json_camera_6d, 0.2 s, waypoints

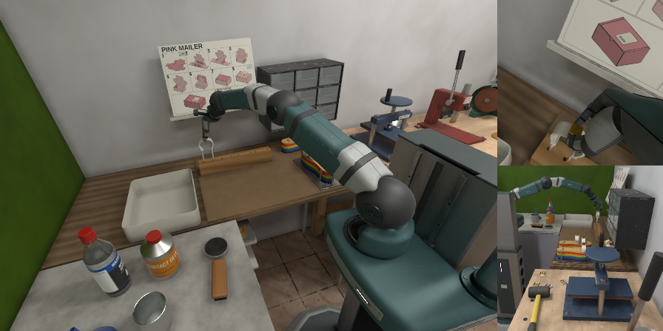R -206 -134 1107, -22 86 46, -28 -50 82, 9, tips 15 30 124, 15 63 125, 7 44 65. Base. Camera 1581, -6 -84 -54
{"arm": {"position": [-0.206, -0.134, 1.107], "rotation": [-0.933, -0.050, -0.356, -0.285, -0.503, 0.816], "gripper": 0.009, "thumb": [0.015, 0.030, 0.124], "index": [0.015, 0.063, 0.125], "middle": [0.007, 0.044, 0.065]}, "base": [0.000, 0.000, 0.000]}

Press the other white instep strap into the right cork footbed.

{"arm": {"position": [-0.179, -0.146, 1.070], "rotation": [-0.935, -0.054, -0.350, -0.277, -0.504, 0.818], "gripper": 0.000, "thumb": [0.016, 0.035, 0.123], "index": [0.016, 0.058, 0.124], "middle": [0.007, 0.044, 0.065]}, "base": [0.000, 0.000, 0.000]}
